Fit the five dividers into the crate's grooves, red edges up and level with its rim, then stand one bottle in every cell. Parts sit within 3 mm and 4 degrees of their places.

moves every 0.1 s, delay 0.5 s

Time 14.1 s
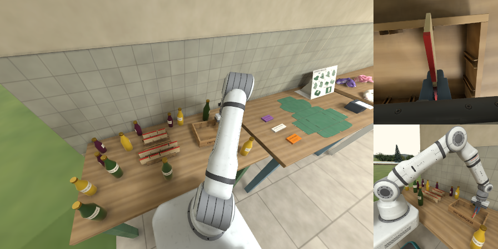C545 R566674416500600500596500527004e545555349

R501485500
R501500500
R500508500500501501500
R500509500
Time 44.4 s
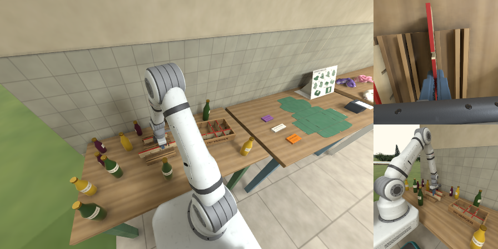C545 R458679370500600500539500408004e485541329

R531480516500465499500
R532485517501463499500
R532488517501462499500
R532491517501462499500
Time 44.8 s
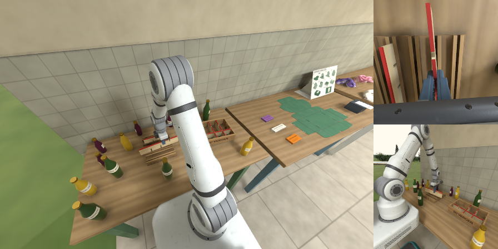C545 R462666372499600500548501412004e490535324

R533494517501462500500
R534496518501462500500
R534497518501462500500
R534499517501462499500
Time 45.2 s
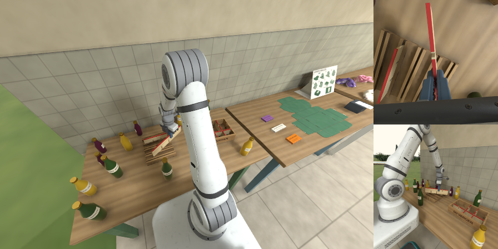C545 R475658379500600501584501446004e499531322

R533500517502462500500
R533500517502462500500
R533501518501462500500
R533502517501462500500
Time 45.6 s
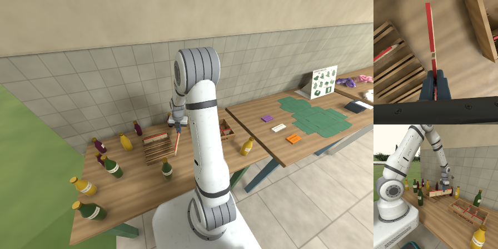C545 R487656385499600502600501491004e506530323

R533502517501462500500
R534501516501461500500
R533501517500461500500
R533501518500462500500
